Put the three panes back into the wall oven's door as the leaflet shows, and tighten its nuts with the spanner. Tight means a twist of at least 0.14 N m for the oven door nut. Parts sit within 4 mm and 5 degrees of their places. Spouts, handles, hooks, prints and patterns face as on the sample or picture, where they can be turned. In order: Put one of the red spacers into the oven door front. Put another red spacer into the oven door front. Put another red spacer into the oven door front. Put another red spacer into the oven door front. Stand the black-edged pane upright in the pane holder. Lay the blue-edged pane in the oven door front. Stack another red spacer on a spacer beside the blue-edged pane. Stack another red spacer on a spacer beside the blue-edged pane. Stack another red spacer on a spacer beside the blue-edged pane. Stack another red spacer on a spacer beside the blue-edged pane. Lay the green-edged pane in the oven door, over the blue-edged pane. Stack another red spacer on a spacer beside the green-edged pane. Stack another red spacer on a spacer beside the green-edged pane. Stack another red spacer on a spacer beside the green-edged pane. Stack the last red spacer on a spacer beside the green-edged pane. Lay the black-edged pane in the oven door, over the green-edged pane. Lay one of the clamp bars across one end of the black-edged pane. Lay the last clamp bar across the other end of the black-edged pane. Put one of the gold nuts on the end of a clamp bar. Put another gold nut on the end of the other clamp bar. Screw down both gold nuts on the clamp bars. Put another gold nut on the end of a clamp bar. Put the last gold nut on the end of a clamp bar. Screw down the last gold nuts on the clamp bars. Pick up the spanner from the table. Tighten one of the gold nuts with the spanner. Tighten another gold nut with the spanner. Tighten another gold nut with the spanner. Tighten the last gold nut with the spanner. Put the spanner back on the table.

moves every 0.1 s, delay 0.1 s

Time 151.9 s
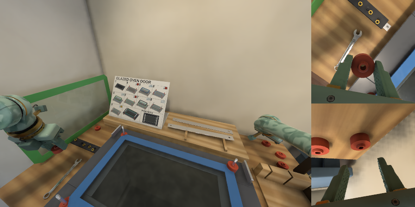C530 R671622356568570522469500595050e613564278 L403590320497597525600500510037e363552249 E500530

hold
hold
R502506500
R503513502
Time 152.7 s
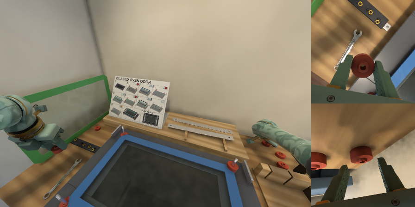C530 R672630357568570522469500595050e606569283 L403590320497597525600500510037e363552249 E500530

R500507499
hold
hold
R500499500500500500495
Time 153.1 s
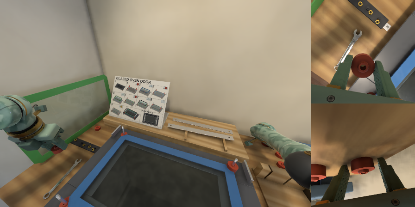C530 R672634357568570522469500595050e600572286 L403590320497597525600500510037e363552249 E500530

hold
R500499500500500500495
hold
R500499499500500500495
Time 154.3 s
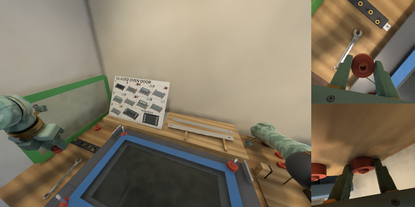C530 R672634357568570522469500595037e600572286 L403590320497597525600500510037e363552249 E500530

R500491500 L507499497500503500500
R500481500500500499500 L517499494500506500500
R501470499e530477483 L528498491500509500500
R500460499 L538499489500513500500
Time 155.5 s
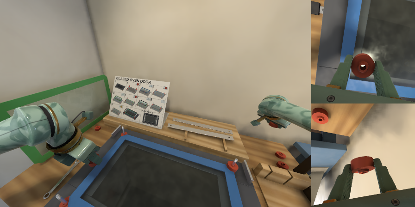C530 R659594357568569525466499594037e622551271 L448590307510597522590501457037e377558274 E500530

R448497500499497501500 L549498485500517499500e535504534
R447497500499497500500 L549498485500517499500e539502533
R445497500500497500500 L549498484500517499500e544502530
R446498500500497501500 L549498485500517499500e546502527
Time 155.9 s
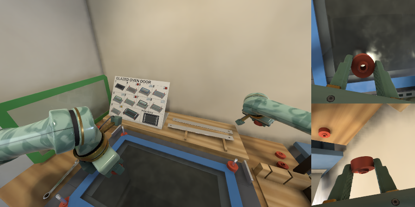C530 R637591358567569528461500592037e620549273 L470589300515597519576501435037e393559290 E500530

R446497500500497501500 L550498485500517499500e548503523
R447497500499497500500 L549499484500517500500e550504519
R447497500499496500500 L544498486500516500500e546504514
R446497499500496500500 L538499488500514499500
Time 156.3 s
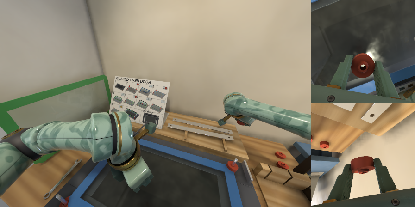C530 R613590358565569532457500590037e615549279 L492589293519597514556501417037e415560300 E500530

R446497500500497500500 L529499491500510499500
R447497500500497501500 L518499494500506499500
R447496499500497501500 L508499497500503499500
R448496499500497500500 L502499499
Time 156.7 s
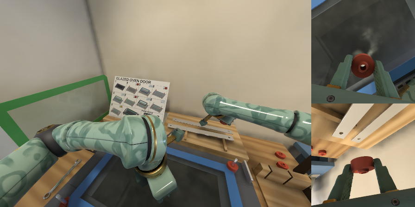C530 R589589358563569535452499588037e605548288 L505588289522597511542501409037e429561303 E500530

R447496500500496500500
R447496500500496500500
R448497499500497500500
R448497499500497500500
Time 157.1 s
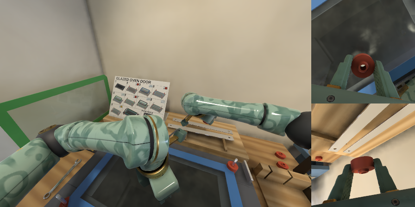C530 R566587359561569539447499585037e591545296 L506588289522597511541501409037e429561303 E500530

R447496499500496501500
R448496499500496501500
R452496499500496500500
R458497499500497500500
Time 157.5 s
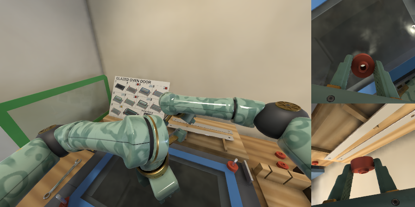C530 R543586359559569541443500582037e573542302 L506588289522597511541501409037e429561303 E500530

R469498499500498500500
R480498499
R490498499500499501500
hold
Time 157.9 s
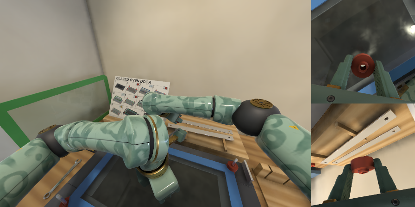C530 R528585359558569543440500580037e561541303 L506588289522597511541501409037e429561303 E500530

hold
hold
R500500500
B500505500
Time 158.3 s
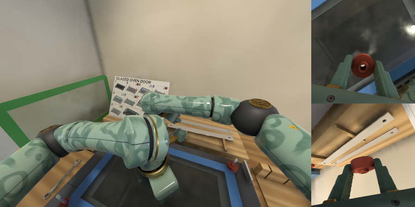C530 R528585359557570543440500580037e561541303 L506588289522597511541501409037e429561303 E500530

B500513500
B499523499
B499532499
B499540499
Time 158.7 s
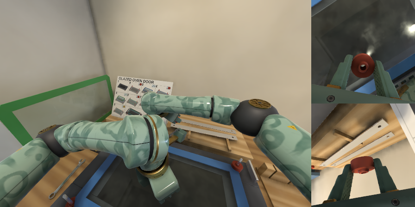C530 R527585359557570543440499580037e562541303 L506588289522597511541501409037e431561303 E500530

B499546499
B499551498
B499556498
B499559499
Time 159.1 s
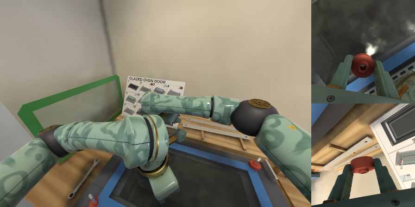C530 R528585359557570543440499580037e563541303 L506588289522597511541501409037e432561303 E500530

B499560499
B499560498
B499558498
B499554499
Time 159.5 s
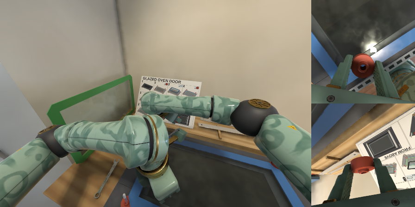C530 R528585359557570543440500580037e564541303 L506588289522597511541501409037e432561303 E500530

B499550499
B499544499
B499536499
B499527499
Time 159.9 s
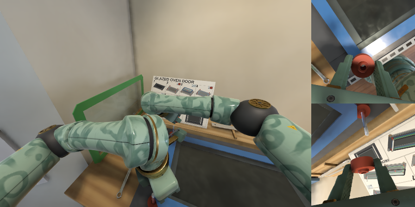C530 R528585359557570543440500580037e563541303 L506588289523597511541501409037e432561303 E500530

B500519500
B500510500
hold
hold
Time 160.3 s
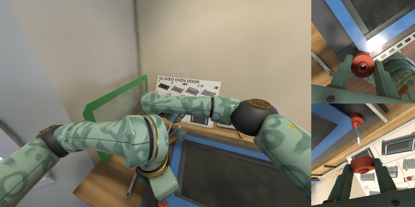C530 R528585359557570543440500580037e561541303 L506588289523597511541501409037e430561303 E500530

hold
hold
hold
hold
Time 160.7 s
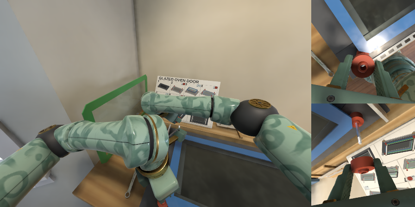C530 R528585359557570543440500580037e561541303 L506588289522597511541501409037e430561303 E500530

R500500499 L501500499
R500505499 L501504498
R501511498 L502508497
R501512498500499500500 L502509497
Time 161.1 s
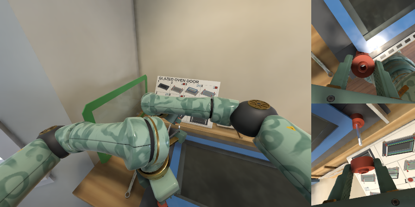C530 R528587359557570543440500580037e561542303 L506590289522597511541501409037e430562303 E500530

R501510499 L502508498
R500506499 L501505498
hold
hold
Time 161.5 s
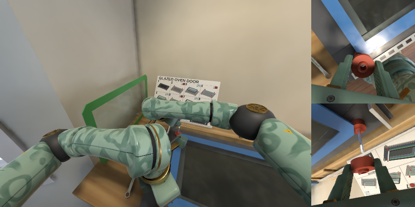C530 R528591359557570544439500579037e561545303 L507593288522597511541501409037e430564302 E500530

hold
hold
R506503504 L499506499
R511506508 L499513499
R515509511 L499515499e498518494
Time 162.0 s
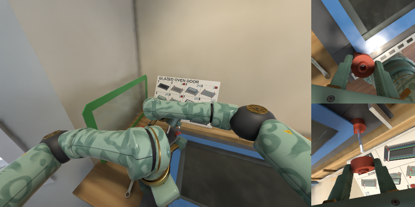C530 R530592360557570544439500580037e562545303 L506595288522597511541501409037e430566302 E500530

R516511513 L499514499
R511511509 L499512499
R506511504 L500513499
R502511501 L500517500
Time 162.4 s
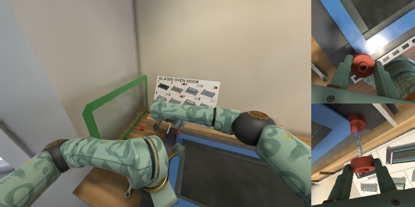C530 R535597365557570544439500580037e565550303 L506601288522597511541501409037e429573300 E500530

R500512500 L500522500
R499517499 L500524499e497527488
R500522499 L500523499e498526487
R500524500 L500518500
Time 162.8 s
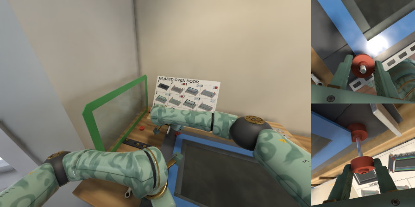C530 R536604365557570544439500580037e565554302 L506611288522597511541501409037e428582296 E500530

R500522499 L500511500500500500513
R500517499 L500505499
R500511500500500500513 L500501499
R500505499
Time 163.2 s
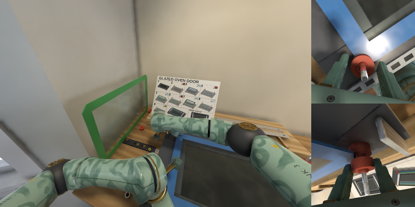C530 R536613365557570544439500580037e563560302 L506616287522597511541501409050e427587292 E500530

hold
hold
hold
hold
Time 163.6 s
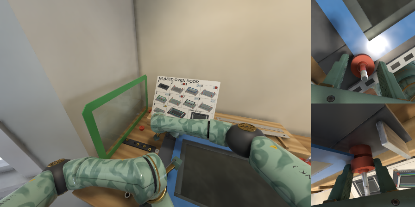C530 R536614365557570544439500580045e563560302 L506616288522597511541501409050e427587292 E500530

hold
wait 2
R500491500 L500492500
R500481500500500501495 L500483500500500500540
R500470499499500503500 L500472499500500500540
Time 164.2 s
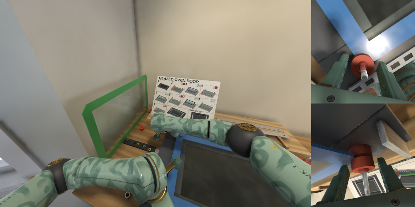C530 R536613365557570544439500580050e563560302 L506614288522597511541501409050e427586293 E500530

R499460499497500505495 L500463499500500500538e505467517
R498454498494500506495 L500460499e505465515
R499451498493500507495 L500463499e504464513
R499449497493500509495 L501471499e503471509
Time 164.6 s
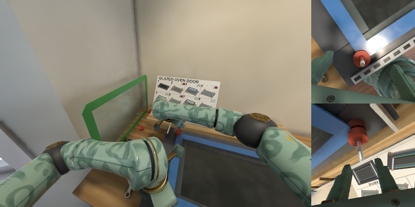C530 R535596364552575540439499579040e567550303 L506600288522597511541501409100e429572300 E500530

R499451494493500509495 L501481500e502482505
R503461480492500510500 L500491500
R507475465492500510500
R511487455492501510500
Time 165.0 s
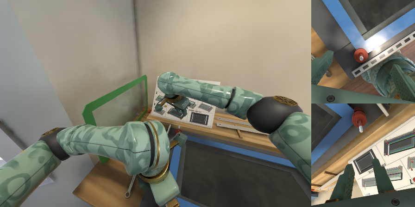C530 R535576360540586532439499579032e572537301 L506591288522597510541500409100e430563303 E500530

R512497449492501509500
R512503447492501509500 L500499500
R512509450492500509500
R509525462491500510500
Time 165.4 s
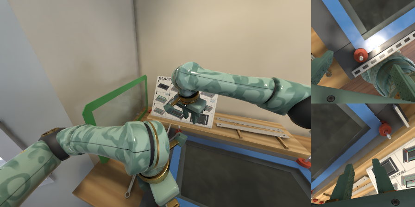C530 R540573339527594522439498579032e589530295 L506591288522597510541500409100e430563303 E500530

R504541476490501510500
R500550488491501509500
R498553494492500509500e510548496
R498548497494500508500
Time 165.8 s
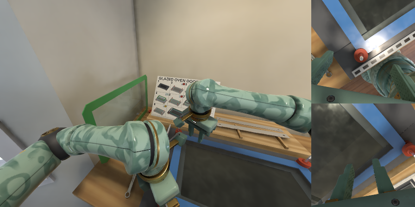C530 R542589327512599510439499580032e600542291 L506591288522597510541500409100e430563303 E500530

R499542498495500507500
R499530498496500506500
R499520498497500504500
R499509499
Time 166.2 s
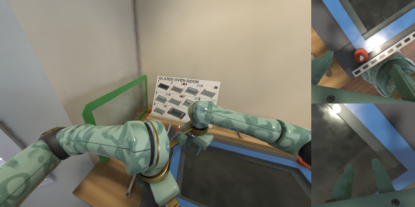C530 R541607326501600502439499579032e602558289 L506590288522597510541500409100e430563303 E500530

hold
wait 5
L499499499
hold
hold
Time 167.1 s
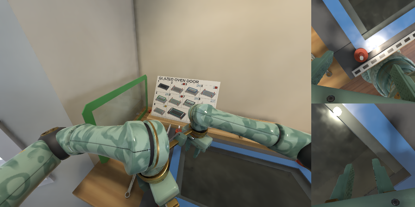C530 R541610326500600501439499579032e602560288 L506590288522597510541500409100e430563303 E500530

hold
R500498499 L500499499e498494500
R500494499e500492499 L500494499e494476501
R500487499501500500500e499484497 L500488498e491461499
R500481499e498478496 L500483498e491455496
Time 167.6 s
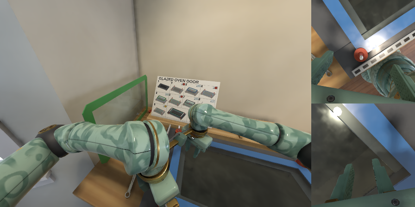C530 R541610327500600501439499579032e602559288 L506590288522597511541501409100e428559303 E500530

R500477499e498474496 L500477499e492452494
R500474499e498473496 L499474499e493452493
R499475500e497474496 L500476500e495459492
R500479500e497477496 L500478499e496466492
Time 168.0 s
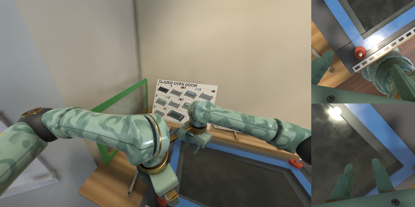C530 R541608330500600502439499579032e602556290 L506588291522597511541501409100e425546305 E500530

R500481500e497479495 L500481499e497470493
R500481499e497479495 L500481500e498471493
R500480499e498478495 L500480500e498471493
R500479500e498478496 L500479499e498470493
